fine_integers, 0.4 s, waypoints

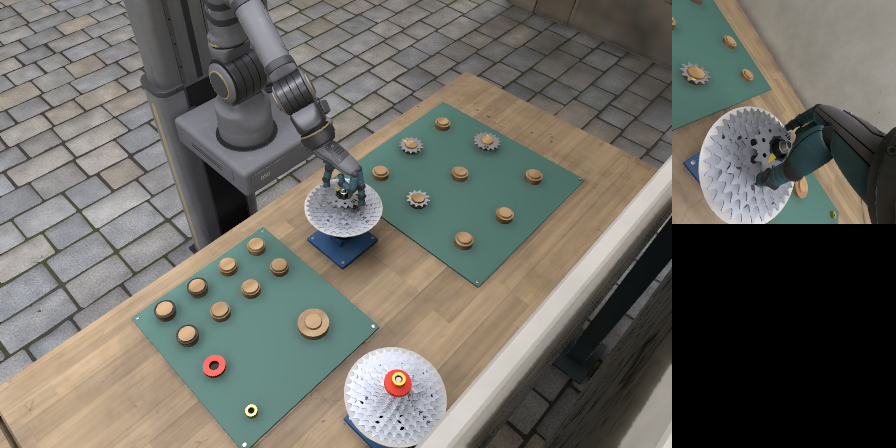R 427 -36 147, 5 -7 -100, 98 19 3, 49, tips 13 -2 104, 12 83 106, 5 37 57. Base. Camera 915 -550 892, -45 46 -77, 70 71 1
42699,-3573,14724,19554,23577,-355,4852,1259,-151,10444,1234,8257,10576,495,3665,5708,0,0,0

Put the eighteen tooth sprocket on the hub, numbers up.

42709,-3588,14193,19658,23698,-199,3346,1288,314,10508,1247,7801,10679,493,3665,5697,16,15,-1
